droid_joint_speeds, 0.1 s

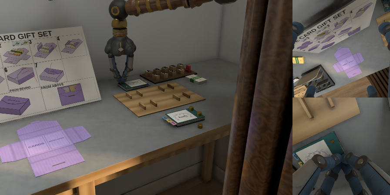R joints 17 77 -96 58 -99 78 -159, 840 -88 43, 0 0 -100, 93 37 0, 3, tips 0 -11 181, 11 1 181, 0 12 180, -11 0 181. L joints -41 102 82 84 -98 -98 64, 773 241 406, 4 -2 -100, 32 -95 3, 195, tips 0 110 179, 110 0 179, 0 -110 179, -110 0 179. Torso joints 365. Camera -255 396 470, 80 -44 -40, -48 -87 0

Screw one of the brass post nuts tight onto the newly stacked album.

[0.01, -0.25, 0.45, -0.02, -0.44, 0.23, 1.70, 1.00, 0.000, 0.102, -0.080, -0.143, 0.000, -0.138, 0.000, -0.141, -0.130, 0.142, 0.001, -0.128, 0.01, -0.01, 0.01, -0.01, 0.00, 0.00, 0.01, 0.00, 0.000, 0.000, 0.000, 0.000, 0.000, 0.000, 0.000, 0.000, 0.000, 0.000, 0.000, 0.000, 0.002]
